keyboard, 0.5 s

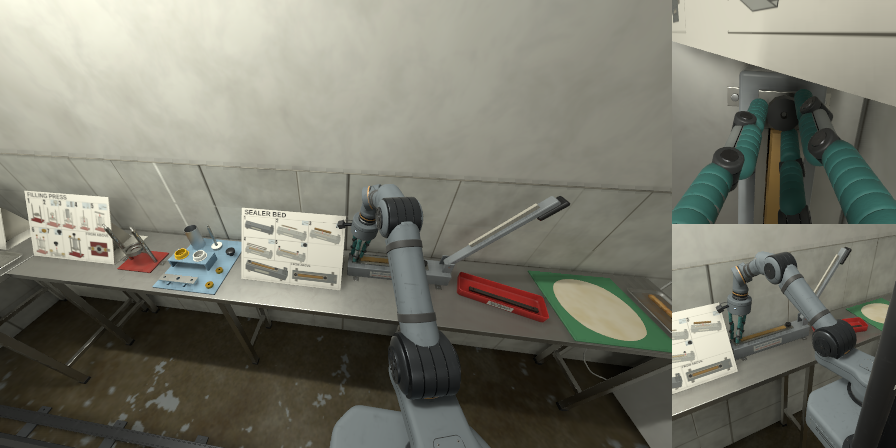R 86 685 647, -13 99 7, -63 -13 76, 28. Camera 776, 0 63 78, 100 0 0

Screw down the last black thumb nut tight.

> i7 q51 l4 z15
